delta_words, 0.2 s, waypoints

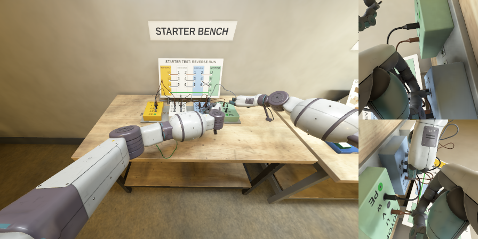R 385 469 677, 3 55 83, -99 -8 9, 0, tips 26 44 133, 27 69 136, 9 56 79. L 200 534 698, -45 42 78, -82 14 -55, 0, tips 23 -44 133, 27 -70 135, 9 -56 78. Base. Head 0 43. Camera 623, 0 68 73, 100 0 0

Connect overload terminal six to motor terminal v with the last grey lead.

R right 0t501511495i503488493m500500500 L down 3 tipaway 0t504482491i504518489m500501501 B500500500 E501500
